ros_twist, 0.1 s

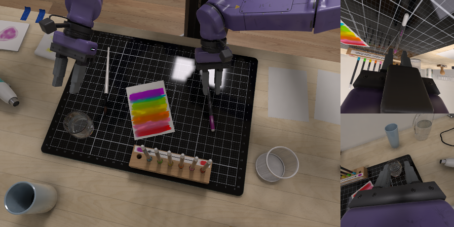R 579 -291 933, 84 -12 -53, -14 -99 0, 39. L 451 75 821, 60 18 -78, -29 96 0, 24. Base. Camera 791 46 1499, -33 -10 -94, -24 97 -2

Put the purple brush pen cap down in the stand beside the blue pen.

right_twist: {linear: {x: 0.000, y: 0.000, z: 0.000}, angular: {x: 0.00, y: 0.00, z: 0.00}}
right_gripper: {position: 0.039}
left_twist: {linear: {x: 0.000, y: 0.000, z: 0.000}, angular: {x: 0.00, y: 0.00, z: 0.00}}
left_gripper: {position: 0.024}
cmd_vel: {linear: {x: 0.000, y: 0.000}, angular: {z: 0.00}}
